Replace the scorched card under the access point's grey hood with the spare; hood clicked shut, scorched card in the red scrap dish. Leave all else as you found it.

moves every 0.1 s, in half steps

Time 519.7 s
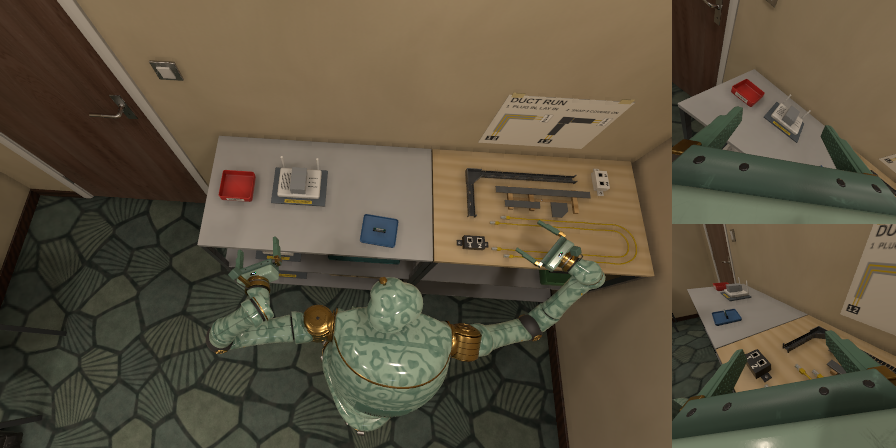C570 R671818355431522569563473573110e680861280 L445779334487537592591468525110e413817269

hold
R500494498e503494493 L500496498
R499484496e508476478 L499486496e502486481
R499472494e510458466 L498474492502500500500e502472469
R499460494502500500500e507444464 L500462490e502460467
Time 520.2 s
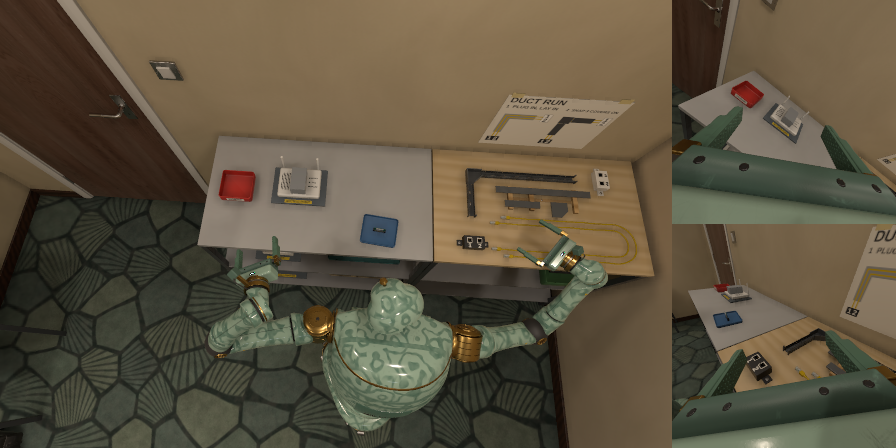C570 R671814354431521569563473573110e681856276 L445775333487536592591468525110e413815266

R499452496e508434466 L501454494e502448467
R500446498e508426468 L500446498e504438467
R500446498e507428472 L500446498e503440471
R500452498e504436479 L499452496e500448478
R500458500e502444481 L500458500e498452480
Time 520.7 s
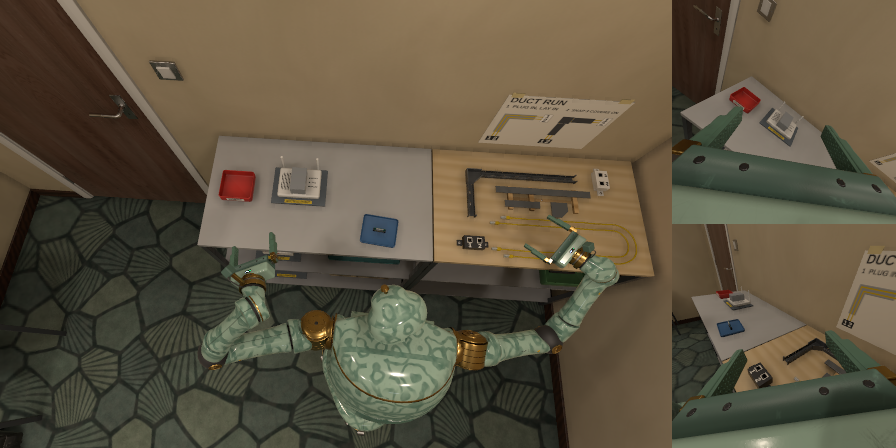C570 R671801354431521569563472572110e683838269 L445762332487536592591468525110e414800258

R500460500e501446484 L500460500e499454482
R500456498e501444485 L500458498e499452482
R500458498e499446486 L502460498e499454484
R500456500e501444485 L500458500e499452484
R502460502e500448488 L500460500e499454484
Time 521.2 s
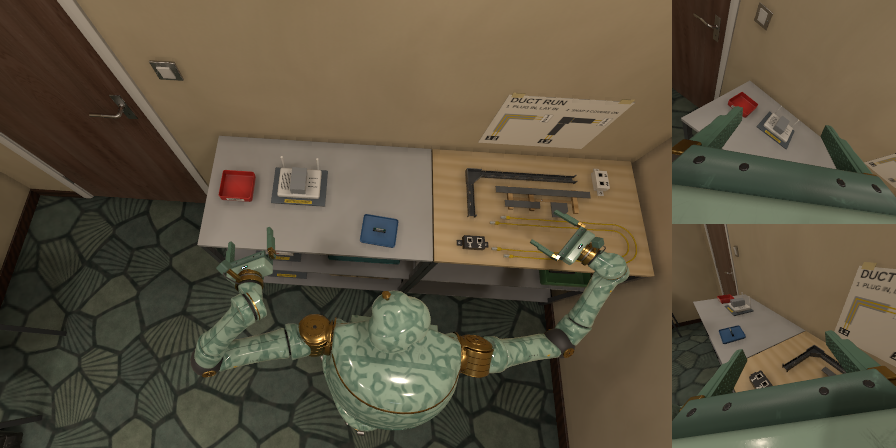C570 R671790354431521569563472572110e684823265 L445751332487536592591468525110e414787254

R500462500e498450490 L500460500e499454484
R500462500e498450490 L502460500e499452486
R500460500e498448490 L500460500e499452486
R500460500e498448492 L500460500e499452486
R500460500e498448492 L500460502e499450486
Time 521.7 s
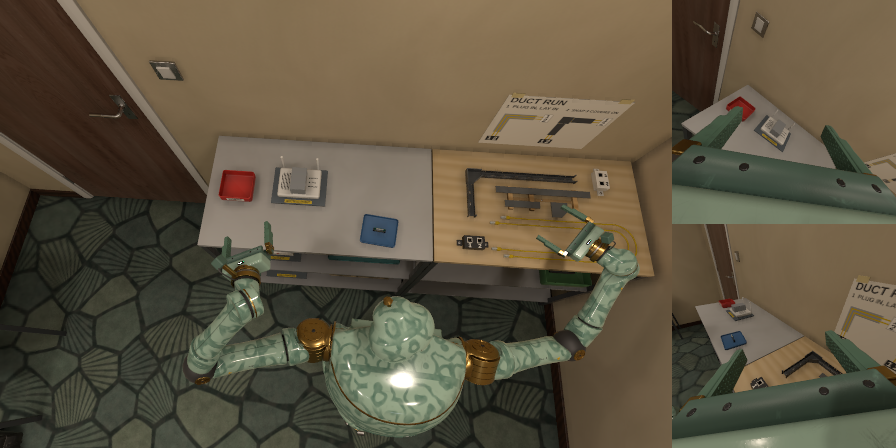C570 R671780354431521569563472572110e683810262 L445741332487536592591468525110e414774250

R500460500e498448492 L500458502e499448486
R500456502e499446494 L500456502e501446484
R500460502e497448496 L500460502e501448484
R500468502e497452493 L500470502e499454484
R500482502e498464492 L500480502e499466486
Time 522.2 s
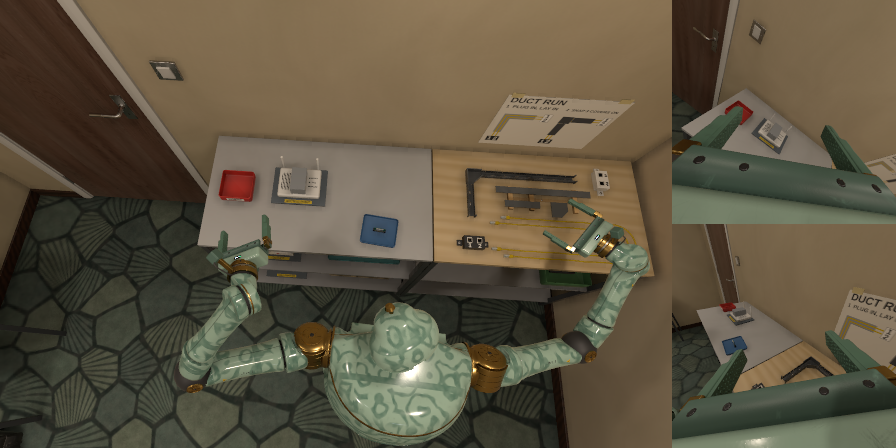C570 R671770355431521569563472572110e683797261 L445731333487536592591468525110e414760245

R500494502498500500500e501480494 L500490502e502482489
L500498502498500500500
hold
hold
hold
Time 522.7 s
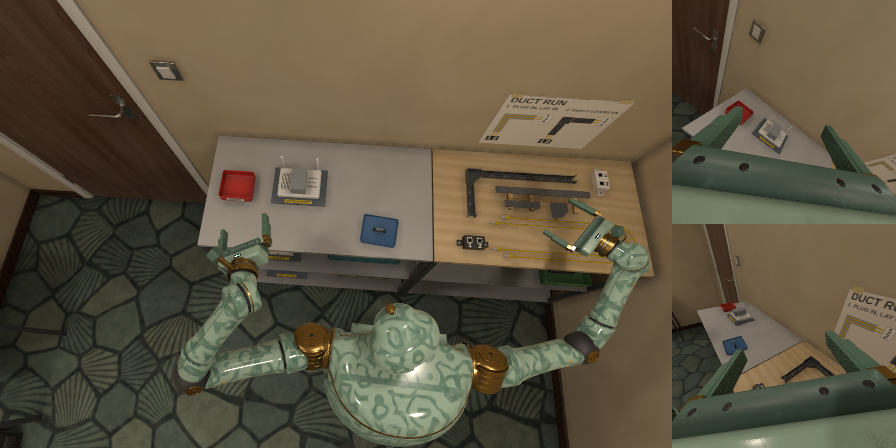C570 R671770355431522569563473573110e683794260 L445731334487537592591469526110e414757244

hold
B500504500
B501510499
B503518499
B504525498
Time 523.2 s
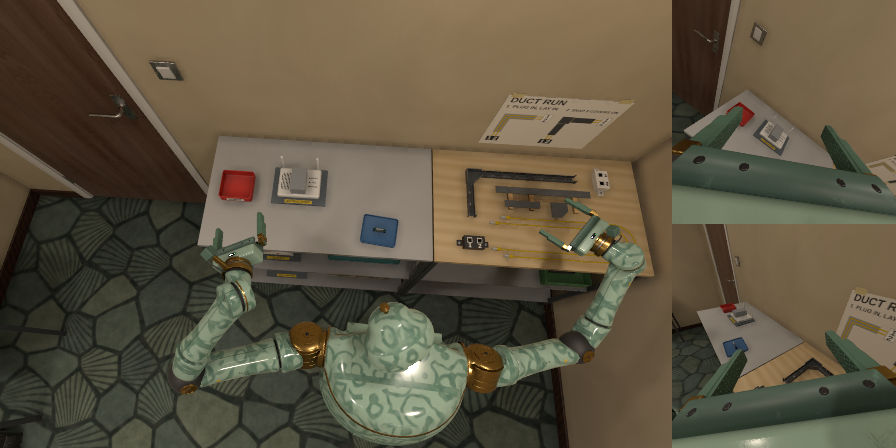C570 R667770356431522569563473572110e679794261 L441730335487537592591469526110e411757245

B504532498
B505538497
B506544497
B507549496
B507555496
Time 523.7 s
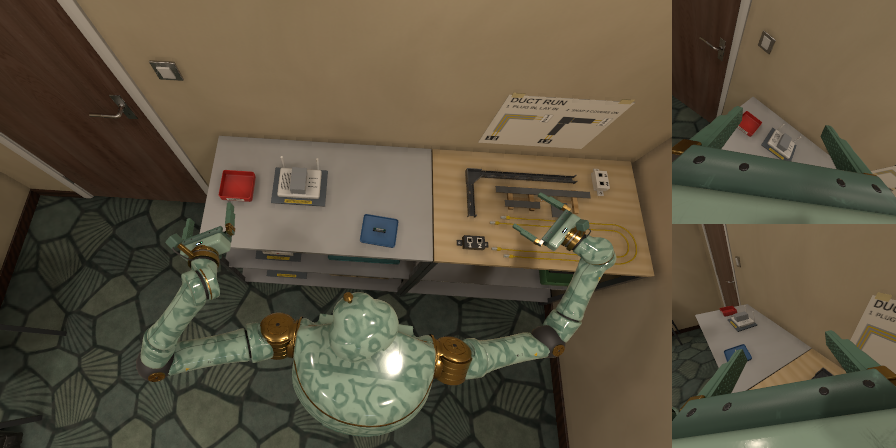C570 R646770360432522570564473572110e659794265 L420731342488537592592469524110e390757252

B508559496
L498500498 B509562496
B509564496
B509567495
B509568495
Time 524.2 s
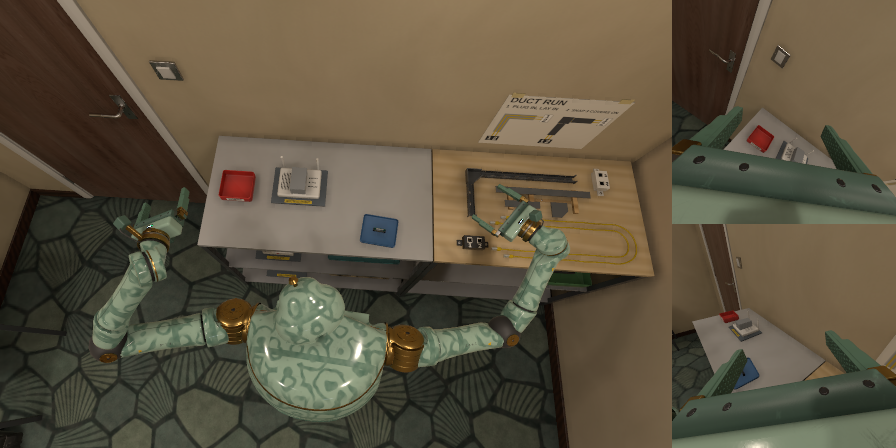C570 R616770368433522571566473571110e628794272 L389731353490537592592469523110e359757263

B509568495
B509567495
B509565495
B509563496
B508560496
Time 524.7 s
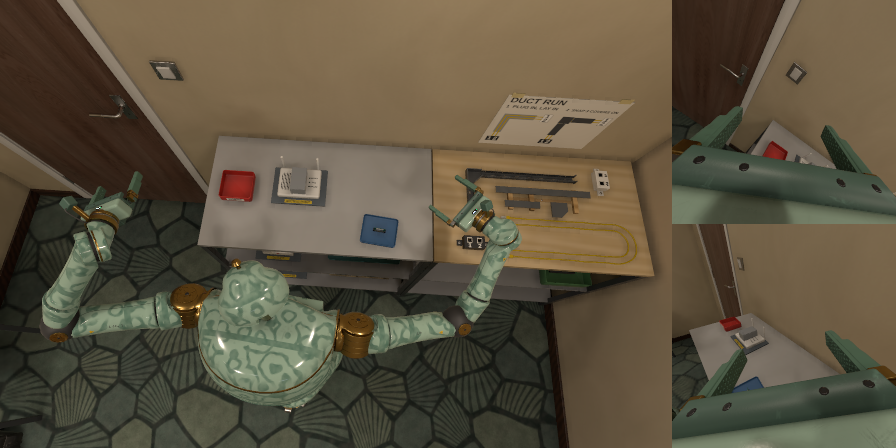C570 R584770376434522572567473570110e595794280 L358731365491537592592469521110e326757275

B508555496
B507550496
B506545497
B505540497
B505534498
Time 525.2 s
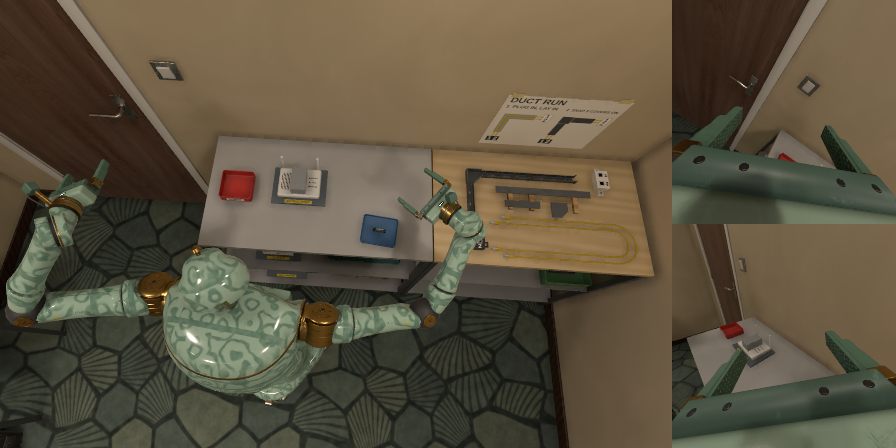C570 R562770381435522573568473569110e570794286 L335731373492537593593468520110e301757285

B504527498
B503519499
B501511499
hold
hold
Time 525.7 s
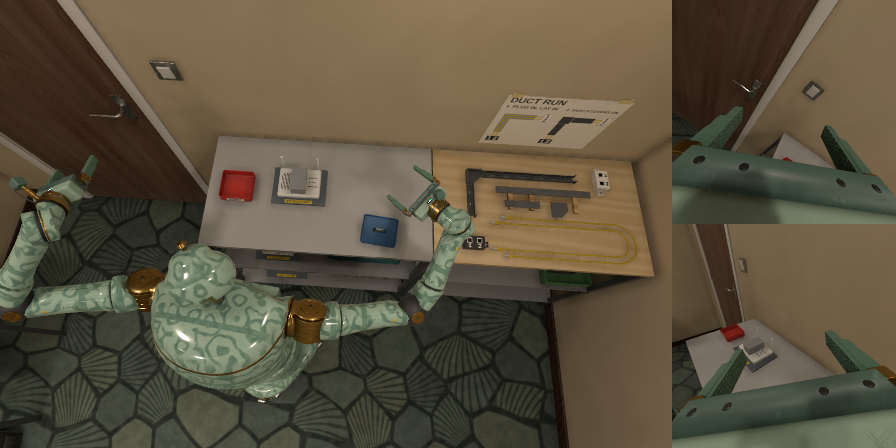C570 R556770383435522573568473568110e562794288 L329731376493537593593468520110e293757288

hold
hold
hold
hold
hold
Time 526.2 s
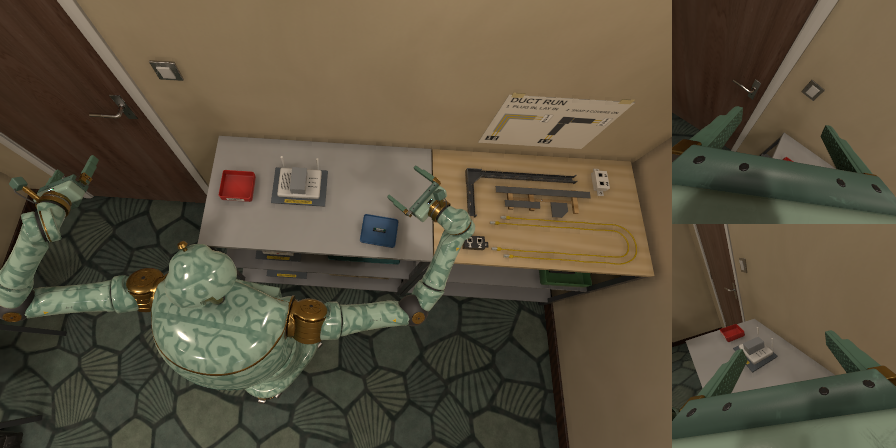C570 R556770383435522573568473568110e562794288 L329731376493537593593469520110e293757288

hold
hold
hold
Re504484489
Re507472482
Re504474481
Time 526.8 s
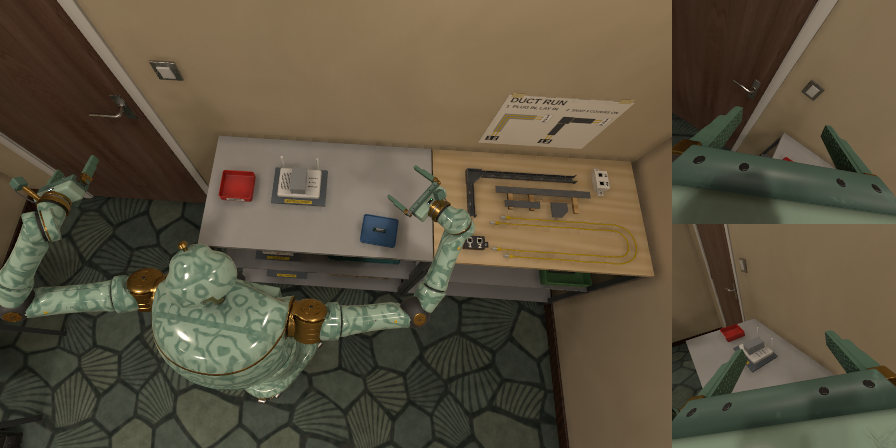C570 R556770383435522573568473569110e563791286 L329731376493537593593469520110e293757288

Re505472483
Re504476487
R497504507502502502460e502486489 L502502508500504500476
R489518527507504505460e499502496 L509506527500512500500
R477536549512508508474 L515514548500522500500
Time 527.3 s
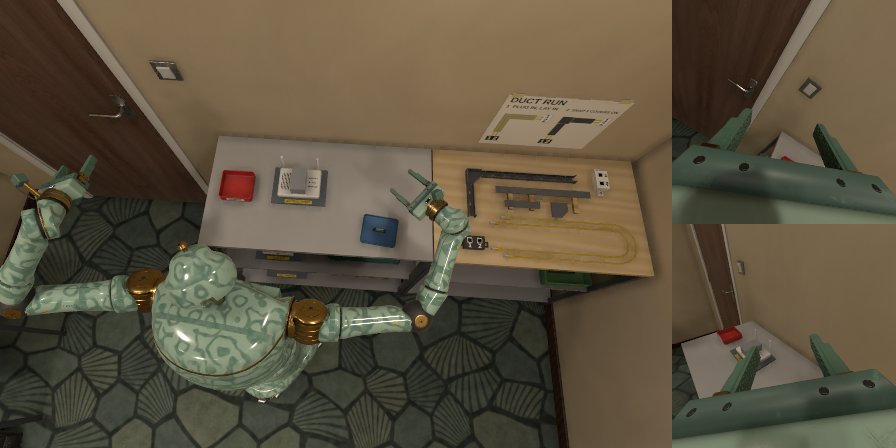C570 R555771385436519574569472567070e563787283 L330731378496537593594469516086e292758291

R465550570517512513500 L523522569500530500500
R460556577520518517500 L530528580502536500500
R459554573520524521500 L534532581504538499500
R460552565516528521500 L538534578506538497500
R464550556512530522500 L543538575507538495500
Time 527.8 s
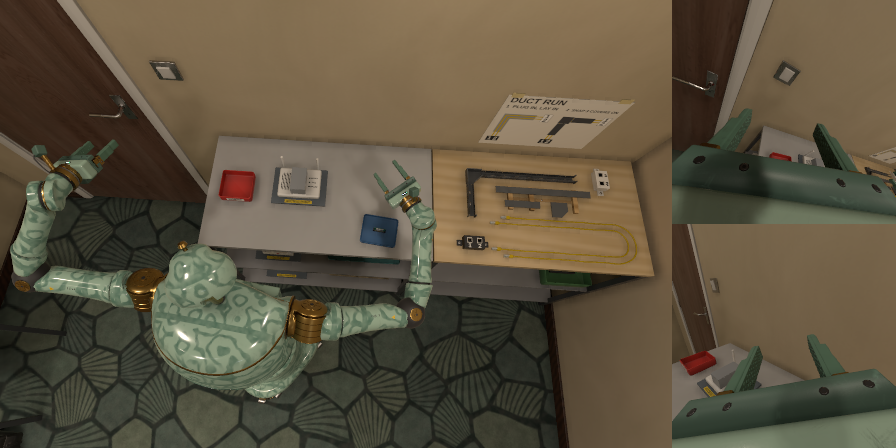C570 R544787405450497587585475547064e561800286 L339740400529535589593468483086e289769309

R470550546506532521500 L547542574511538494500
R475552539500534520500 L551546572513536491500
R477556531494534520500 L554548569516532489500
R476556525489532516500 L558554568518530486500
R477558519484530513500 L560556568520528486500
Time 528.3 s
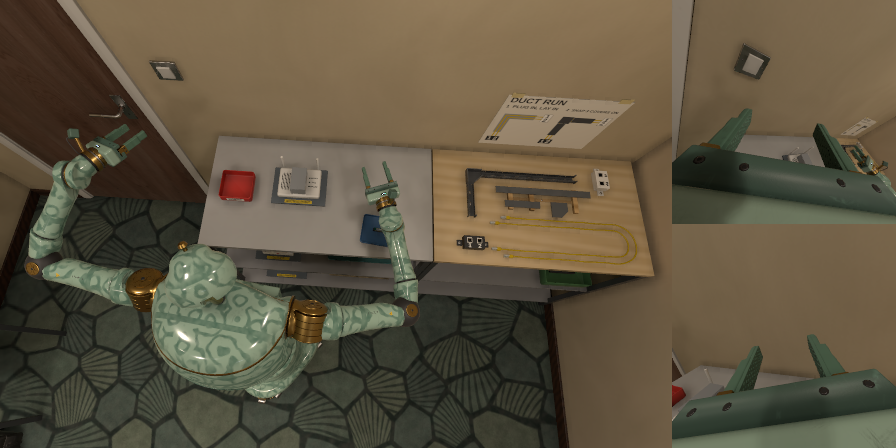C570 R538801414478494597597492521064e558807288 L353753419558520579580465451086e290776320

R478560510478530512500e513450516 L561560564521524484500
R480562502473528509500 L562562559523520481500
R477564494469524506500 L564562555522514479500
R471562489467520506500 L567564552521506480500
R466562484462516505500 L569566550518500478500
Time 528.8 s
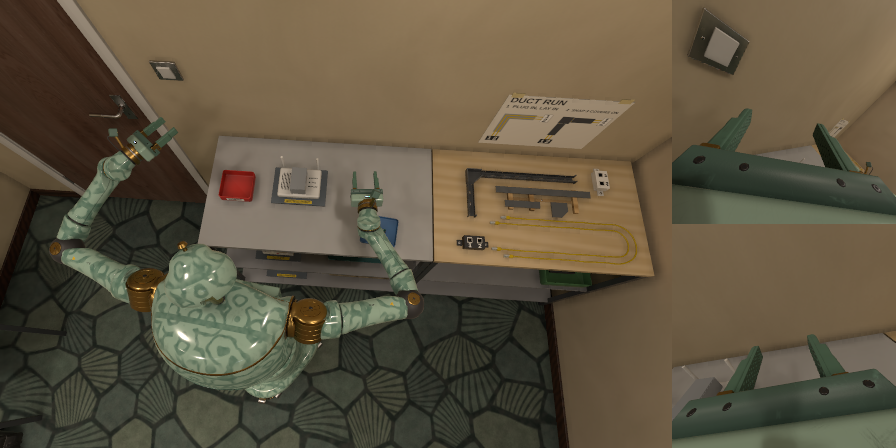C570 R531817414500518598600502500064e560798293 L371769435569495572566465434086e296789334

R464558481462512503500 L570568544518496478500
R463550475462508503500 L569568540517492480500
R461544469462506501500 L572570535513488483500
R460538463461502499500 L573570531509484484500e546530548
R462532462463500499500 L572570525504480487500e550530545
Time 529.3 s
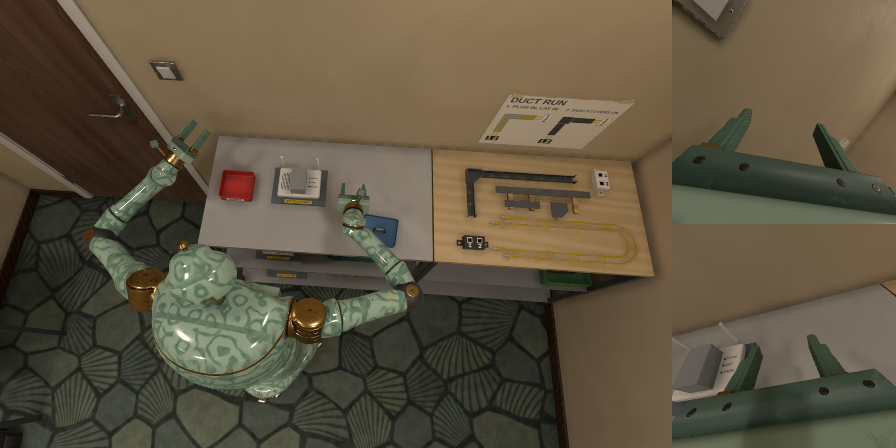C570 R521829406505550587600501493064e560796299 L390787445560475576566462435086e308806348

R469522467469500500500 L573576520498476492500e558536546
R479512478479500498500 L576576516495476497500e565538542
R489504488 L579576507492474500500e571542539
L582574501488474500500e578544534
L582574494485476505500
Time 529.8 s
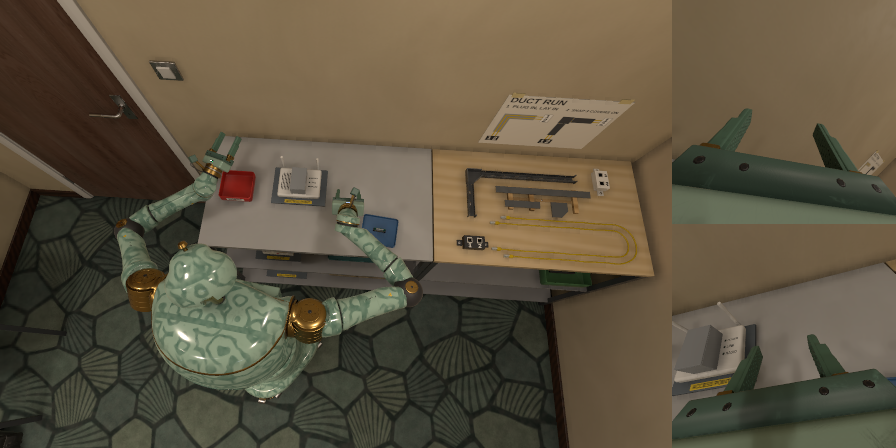C570 R517831402506560580600499493064e559794301 L408805448543478587576457451086e326817358

L585570488481478508500
L586568479478478512500
L586562471474480515500
L587558463473482517500
L585554455471486520500e595526506
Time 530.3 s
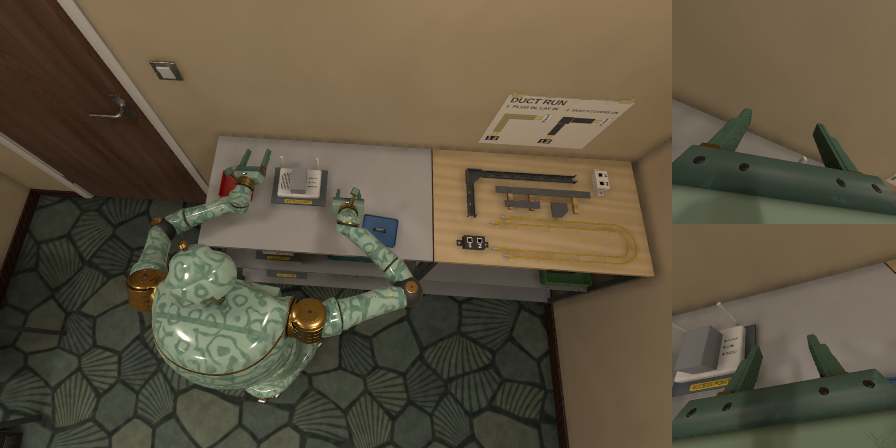C570 R518831402506560580600500493064e559794301 L433824442526503597589460477086e349827363

L582546450470488522500e594520502
L579536444470492524500
L574530439470494526500
L569522436470496526500
L563514435472498526500
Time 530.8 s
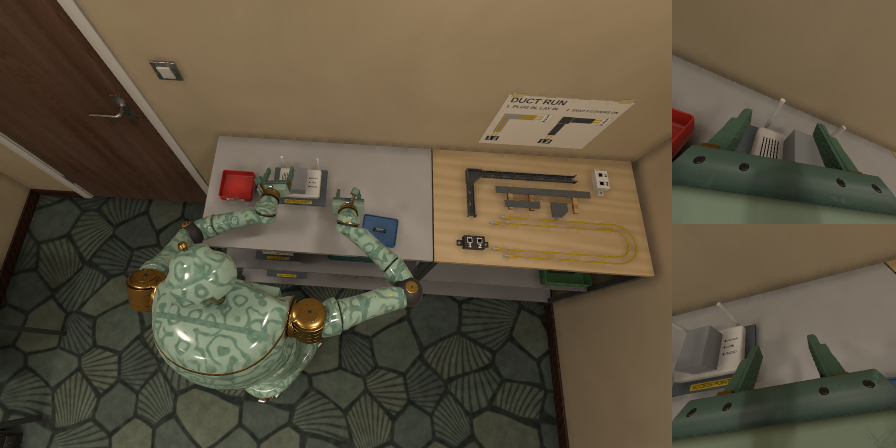C570 R518831402506560580600500493064e559794301 L453833427516533593597477492086e374832361

L558506434473500528500
L552498431473500528500
L544492434477502527500
L534490446482502522500
L521492463487502515500
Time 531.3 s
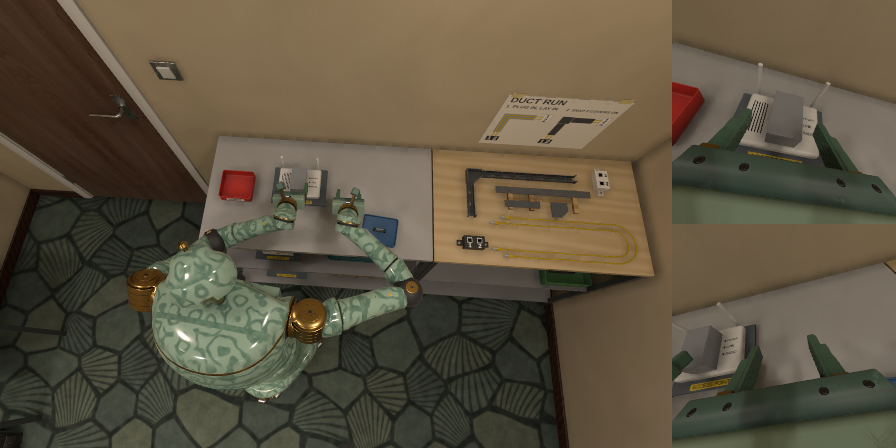C570 R518831402506560580600500493064e559794301 L465832411507554584600498493086e395832353

L509496482493500507500
hold
hold
hold
hold
L501512516
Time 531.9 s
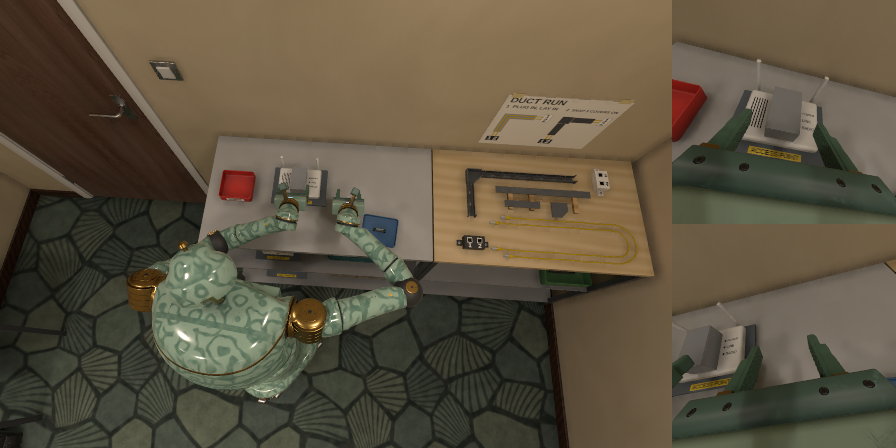C570 R518831402506560580600500493064e559794301 L466832410506555583600500493086e398832352

L504526534
R500500500 L508542553502500500500
L510550563
L507550558
L504544544
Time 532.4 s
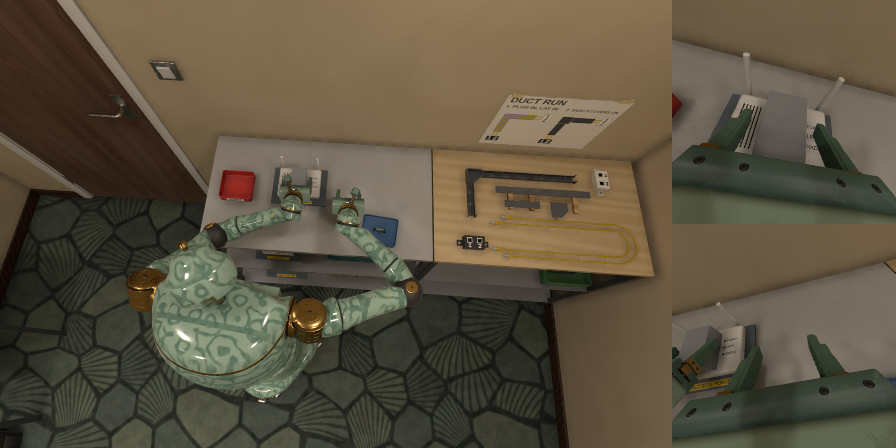C570 R518831402506560580600500493064e559794301 L467844424505554584600500494086e397827357

L504534530
L502526520
L502514510
hold
hold
hold
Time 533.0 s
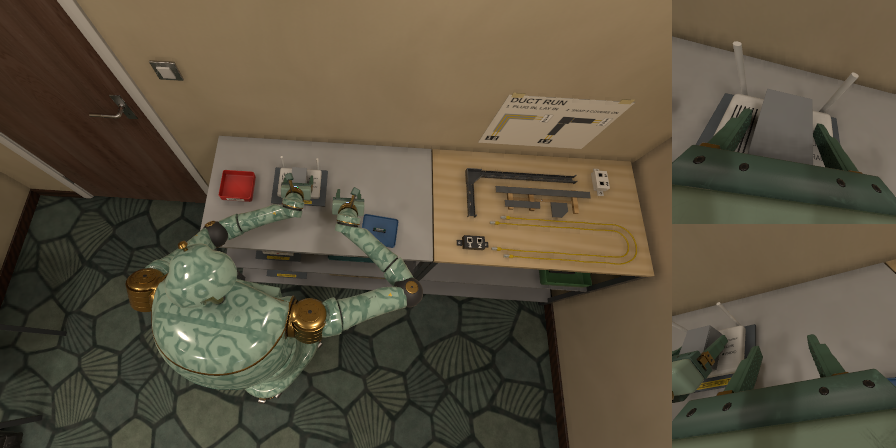C570 R518831402506560580600500493064e559794301 L468848428506554584600500493086e397825358

hold
hold
L498498498
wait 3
L500498498502502500460
L500498498502502500460
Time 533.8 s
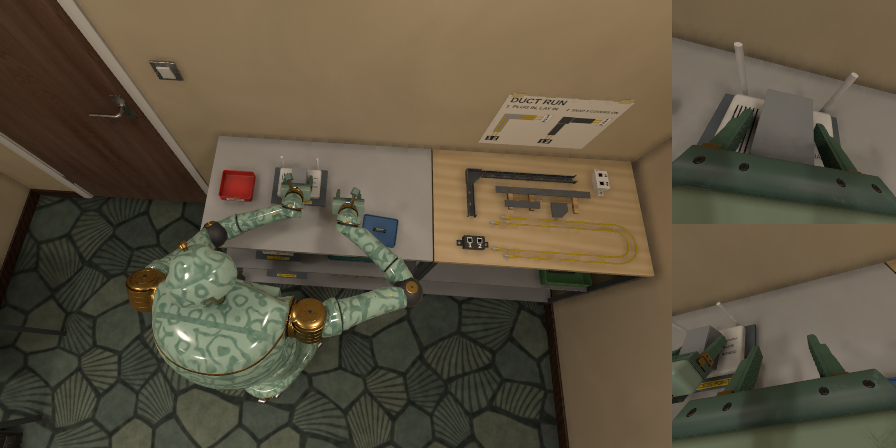C570 R518831402506560580600500493064e559794301 L468848428506554584600500493069e396826358

L500500498500500500460
L500498498500500500460
L500498498500500500490
L500498498500500500490
L500498498500500500490
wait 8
L501490496
L501484494
L500476492
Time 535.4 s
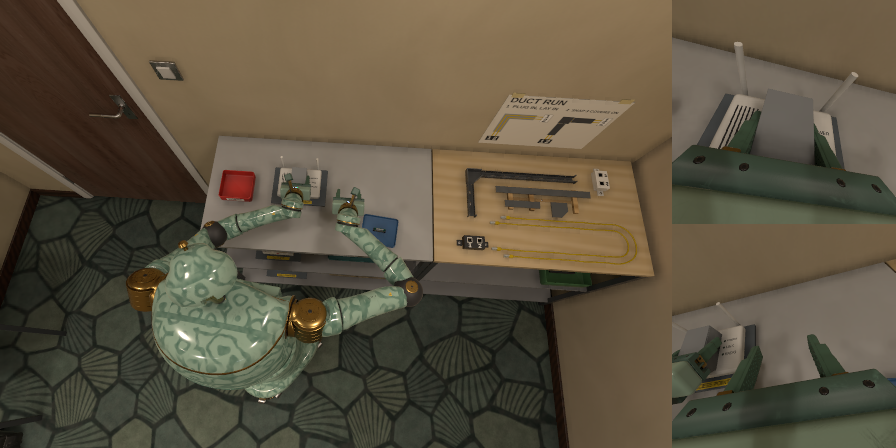C570 R518832403506560580600500493064e559794301 L468848428506554584600500492059e396826358

L500468492
L499478496
L500482502
L498488502
hold
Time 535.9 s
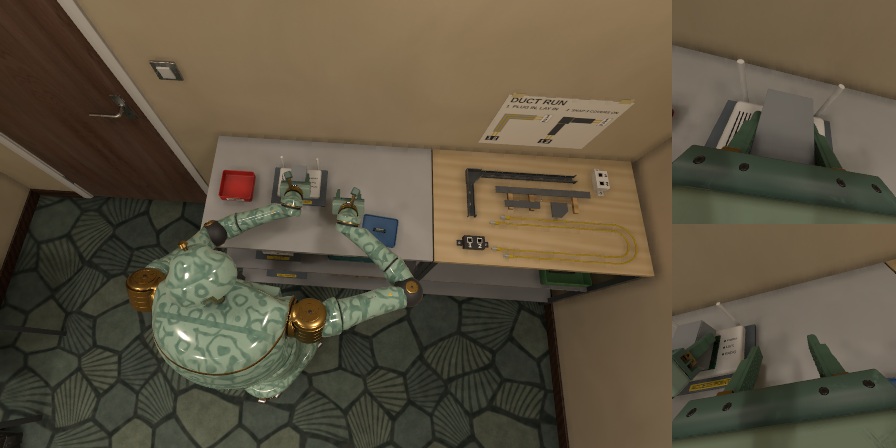C570 R518831402506560580600500493064e559794301 L468842427506554584600500492059e397825359

hold
hold
hold
L500498498
L500482498
L499456496e502486510
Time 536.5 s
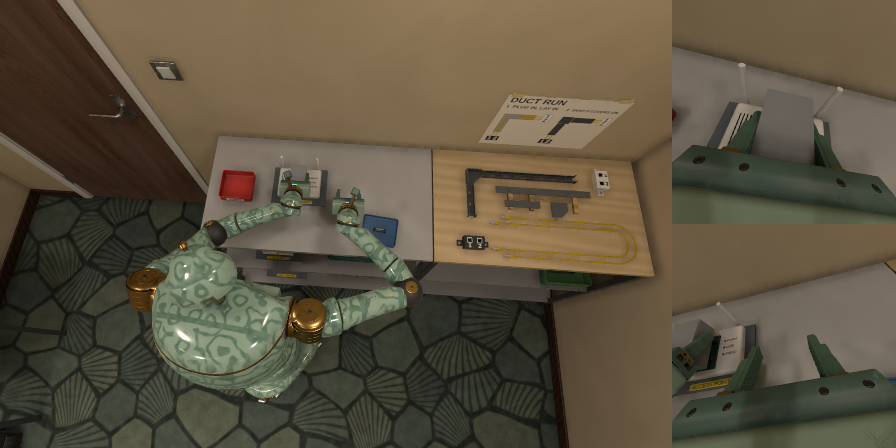C570 R518831402506560580600500493064e559794301 L468840427506554584600500492059e397825359

R488498500 L482436493
R466498503 L454432493
R440498505502500500500 L421450493
R416500510 L397474495
R404500510504500499500 L385494496498498500500
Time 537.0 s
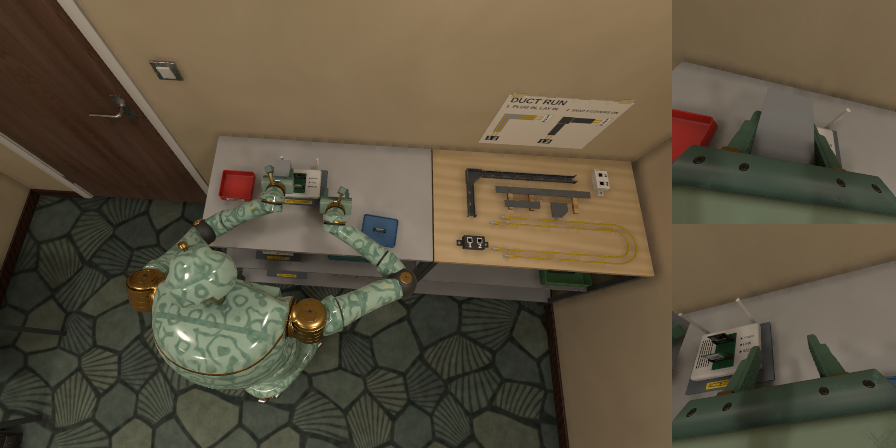C570 R507831404506559581600500493064e556797309 L454828425507554584600500492059e386828361

R400500511 L381502496
R400502511504500499500 L379502497
R400506511 L379502497
R402512511 L381502495498498500500
R406516510 L383502494
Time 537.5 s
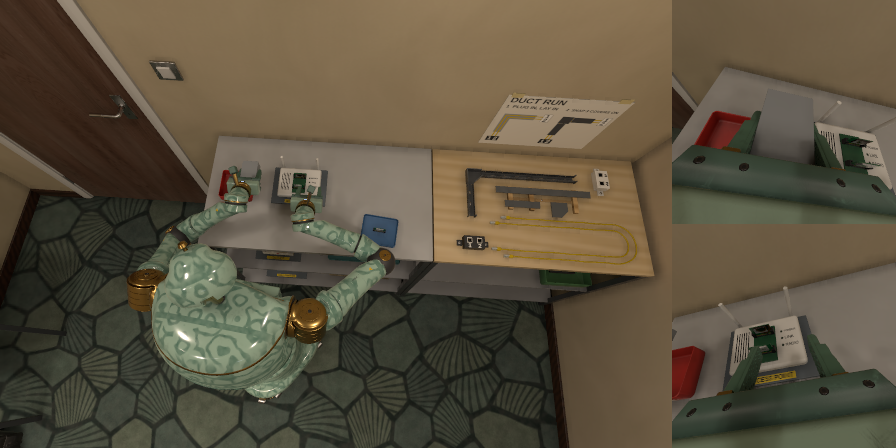C570 R481833407506557582600499493064e541806328 L424828424507555583600499492059e361835358

R416518508502500500500 L381502495
R436516506 L381500496498500500500
R460512504 L383500494
R484504501500500502500 L385500494
R498500498 L383502494498498500500
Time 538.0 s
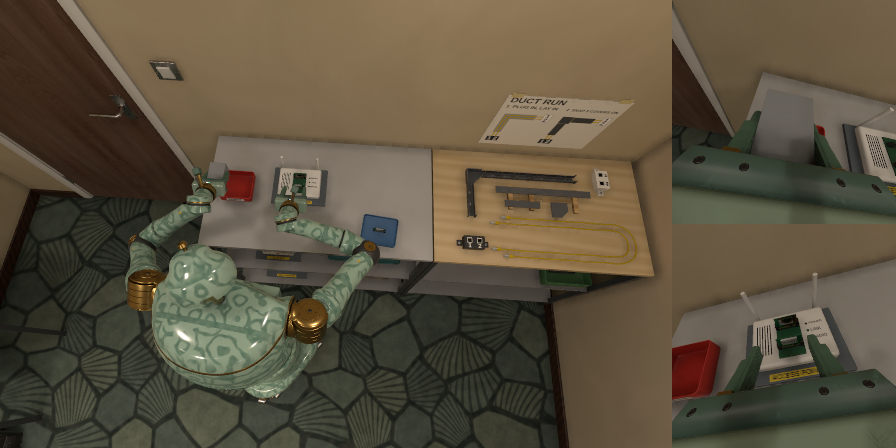C570 R466837409506556583600500493064e530811336 L390829422507556583600499492059e331832350

L383502496
L383500494
L385500494498500500500
L397498493
L418498496498500502500
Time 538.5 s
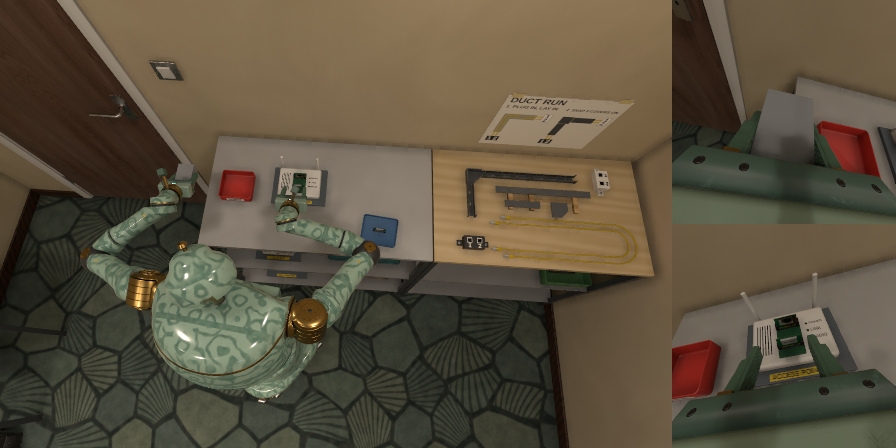C570 R466836409506556583600500493064e530811336 L362829421507557582600499492059e303815334

L449500498
L477500498
L494498499
hold
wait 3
L500502500
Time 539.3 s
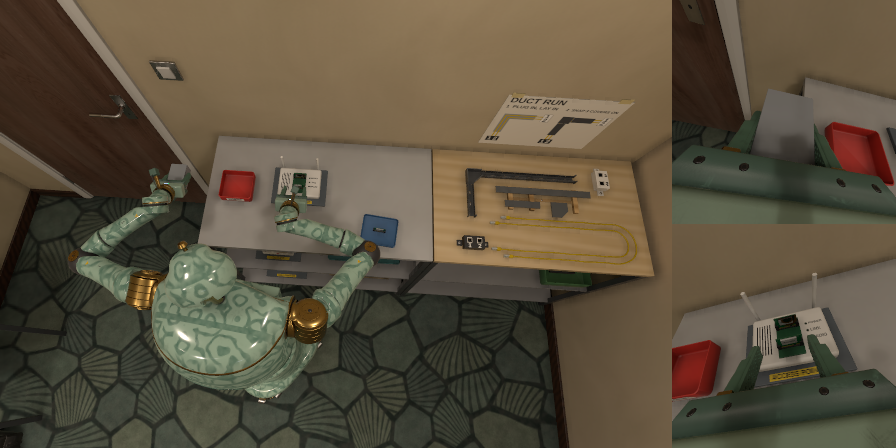C570 R466836409506556583600500493064e530811336 L357829421506557582600500493059e298808330

hold
hold
hold
R503506526
R509514555
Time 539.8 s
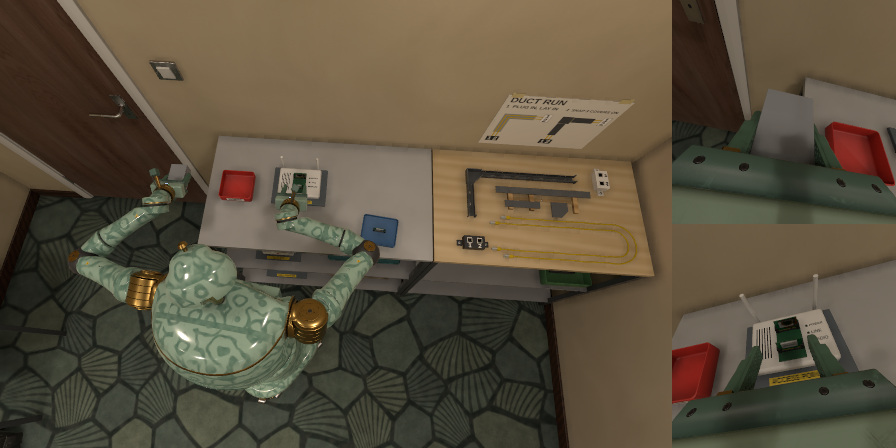C570 R467837410506556583600500493064e530811336 L357829421506557582600500493059e299808330

R512522581500500498500
R514526593
R511528577
R508526549e480496514
R505516524e489496508
